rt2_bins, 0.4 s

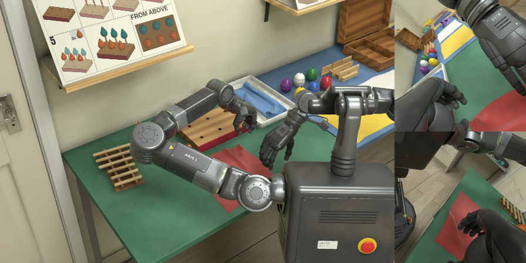R 356 115 68, 0 0 -100, -59 81 0, 60, tips 15 9 125, 21 85 126, 4 85 125, -12 85 122, -28 87 109. L 471 225 107, 1 -1 -100, -59 81 -1, 26, tips 13 -27 122, 24 -68 128, 3 -69 125, -13 -68 123, -29 -72 110. Base. Camera -764 358 1083, 78 2 -62, 3 -100 0

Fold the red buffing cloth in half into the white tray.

0 128 128 128 128 128 128 95 128 128 128 128 128 128 128 128 128 128 128 128 128 128 128 131 130 112 127 127 128 126 128 129 129 127 128 127 128 127 128 128 124 127 129 126 128 128 128 128
